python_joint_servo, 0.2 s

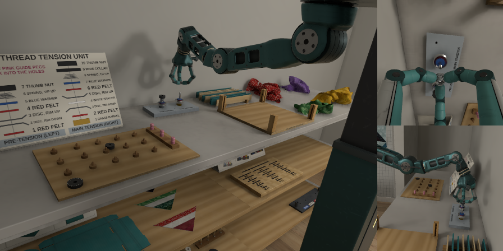R joints 4 66 45 -15 -75 -157, 724 -78 124, 0 0 -100, -88 47 0, 15, tips 0 -16 136, 14 8 136, -13 7 137. Torso joints 613. Base. Camera -267 725 431, 69 -62 -37, -63 -77 9
arm.servo_j([0.077, 1.156, 0.792, -0.268, -1.300, -2.748])
arm.gripper.move(0.015)
arm.move_thumb(0.000, -0.016, 0.136)
arm.move_index(0.014, 0.008, 0.136)
arm.move_middle(-0.013, 0.007, 0.137)
torso.move(0.613)
base.move(0.000, 0.000, 0.000)

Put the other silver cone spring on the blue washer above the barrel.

arm.servo_j([0.078, 1.139, 0.787, -0.270, -1.278, -2.744])
arm.gripper.move(0.000)
arm.move_thumb(0.000, -0.014, 0.135)
arm.move_index(0.012, 0.006, 0.135)
arm.move_middle(-0.010, 0.005, 0.135)
